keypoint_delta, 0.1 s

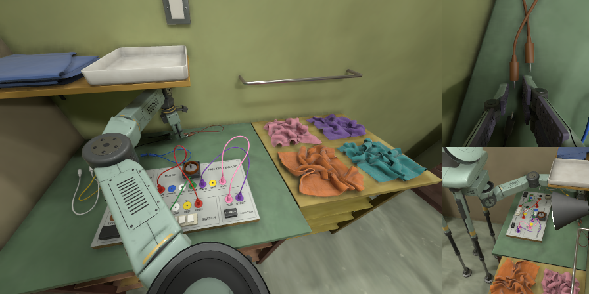R -225 491 620, 9 99 6, 52 0 -85, 20. Base. Camera 513, 0 69 73, 100 0 0

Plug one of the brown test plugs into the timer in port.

R505500504 B500500500
